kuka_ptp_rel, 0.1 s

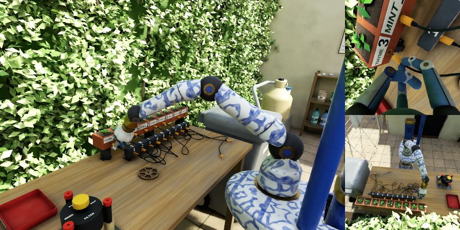R joints -17 52 9 69 137 -31 56, 751 207 105, 59 -3 -80, -80 7 -59, 15, tips 0 29 102, 7 2 143, -9 4 143. Torso joints 484. Base. Camera -41 803 602, 58 -75 -32, -78 -62 4

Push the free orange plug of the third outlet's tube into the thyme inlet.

PTP_REL {A1 0.18, A2 0.29, A3 0.21, A4 -0.55, A5 0.08, A6 -0.23, A7 -0.34}
GRIP(13.2)
